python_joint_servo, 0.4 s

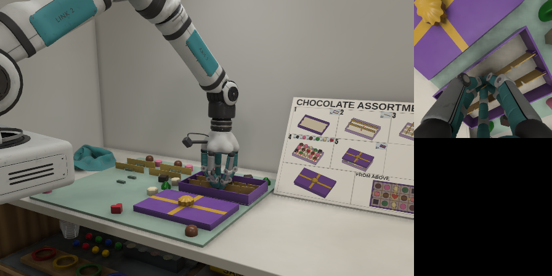R joints 5 49 88 -2 49 -12, 633 -53 41, -10 -2 -99, 98 14 -10, 9, tips 0 -9 145, 11 -3 147, 8 12 147, -7 12 147, -9 -2 150. Torso joints 734. Base. Camera -185 -714 401, 74 64 -21, 65 -76 -1
arm.servo_j([0.083, 0.861, 1.529, -0.030, 0.850, -0.204])
arm.gripper.move(0.009)
arm.move_thumb(0.000, -0.009, 0.145)
arm.move_index(0.011, -0.003, 0.147)
arm.move_middle(0.008, 0.012, 0.147)
arm.move_ring(-0.007, 0.012, 0.147)
arm.move_little(-0.009, -0.002, 0.150)
torso.move(0.734)
base.move(0.000, 0.000, 0.000)

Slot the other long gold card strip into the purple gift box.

arm.servo_j([0.084, 0.863, 1.528, -0.029, 0.847, -0.206])
arm.move_thumb(0.000, -0.015, 0.145)
arm.move_index(0.014, -0.002, 0.146)
arm.move_middle(0.008, 0.011, 0.146)
arm.move_ring(-0.008, 0.011, 0.145)
arm.move_little(-0.013, 0.001, 0.148)
